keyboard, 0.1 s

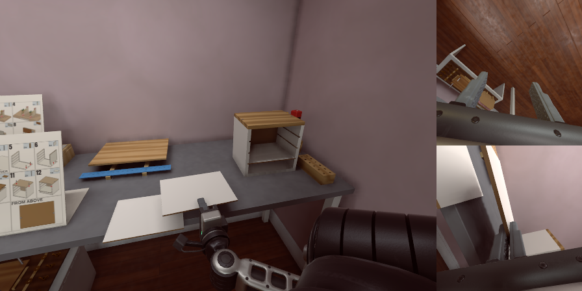R -52 407 441, -31 1 95, 3 -100 2, 4. L -735 285 -193, -13 99 11, -61 1 -79, 70. Base. Head -52 25. Camera 1243, 0 43 90, 100 0 0

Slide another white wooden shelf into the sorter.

R> d15 r15 w3 x4
